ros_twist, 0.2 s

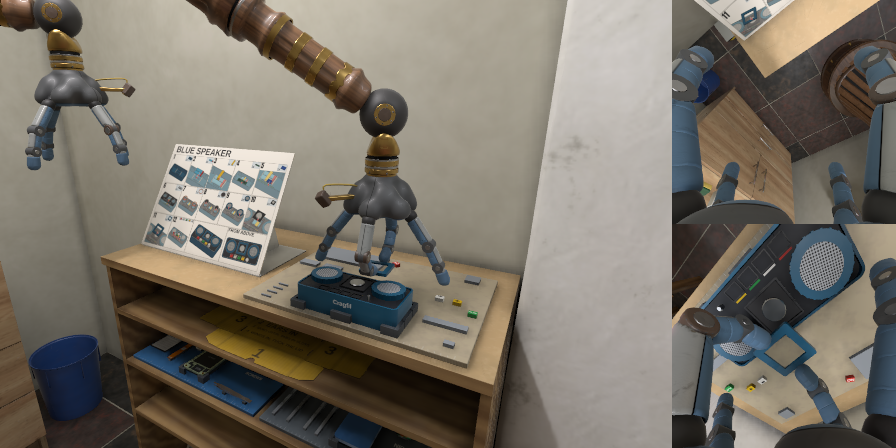R 621 -382 79, 2 0 -100, 99 -14 2, 47, tips 0 -33 164, 123 0 174, 0 33 164, -124 0 174. L 609 297 262, 0 0 -100, 0 -100 0, 195, tips 0 110 179, 110 0 179, 0 -110 179, -110 0 179. Camera -52 -509 373, 91 29 -29, 30 -95 1

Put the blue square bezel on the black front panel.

right_twist: {linear: {x: -0.126, y: 0.108, z: 0.004}, angular: {x: 0.03, y: 0.02, z: -0.23}}
right_gripper: {position: 0.032}
right_thumb: {thumb_x: 0.000, thumb_y: 0.000, thumb_z: 0.000}
right_index: {index_x: 0.000, index_y: 0.000, index_z: 0.000}
right_middle: {middle_x: 0.000, middle_y: 0.000, middle_z: 0.000}
right_ring: {ring_x: 0.000, ring_y: 0.000, ring_z: 0.000}
left_twist: {linear: {x: 0.000, y: -0.002, z: 0.000}, angular: {x: 0.00, y: 0.00, z: 0.00}}
left_gripper: {position: 0.195}
left_thumb: {thumb_x: 0.000, thumb_y: 0.000, thumb_z: 0.000}
left_index: {index_x: 0.000, index_y: 0.000, index_z: 0.000}
left_middle: {middle_x: 0.000, middle_y: 0.000, middle_z: 0.000}
left_ring: {ring_x: 0.000, ring_y: 0.000, ring_z: 0.000}
